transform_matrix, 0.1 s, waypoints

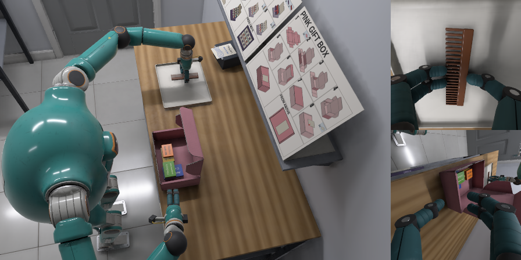R 357 -215 964, 11 77 -62, 10 61 78, 39, tips 0 -29 145, 12 27 147, -12 28 146. L 546 464 827, -1 0 -100, -5 -100 0, 30, tips 0 25 129, 12 -22 130, -12 -22 131. Base. Camera 282 -591 2120, 16 49 -86, 97 -22 7
right matrix: -0.989 0.101 0.112 0.357 0.151 0.614 0.775 -0.215 0.010 0.783 -0.622 0.964; gripper: 0.039; thumb: 0.000 -0.029 0.145; index: 0.012 0.027 0.147; middle: -0.012 0.028 0.146
left matrix: 0.999 -0.053 -0.012 0.546 -0.053 -0.999 -0.003 0.464 -0.012 0.003 -1.000 0.827; gripper: 0.030; thumb: 0.000 0.025 0.129; index: 0.012 -0.022 0.130; middle: -0.012 -0.022 0.131
base: 0.000 0.000 0.000

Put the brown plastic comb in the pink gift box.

right matrix: -0.988 0.115 0.107 0.358 0.155 0.611 0.776 -0.215 0.024 0.783 -0.621 0.964; index: 0.012 0.028 0.146
left matrix: 0.999 -0.052 -0.010 0.546 -0.052 -0.999 0.001 0.464 -0.010 0.000 -1.000 0.832; gripper: 0.015; thumb: 0.000 0.019 0.127; index: 0.012 -0.018 0.129; middle: -0.012 -0.018 0.129
base: 0.001 0.000 0.000
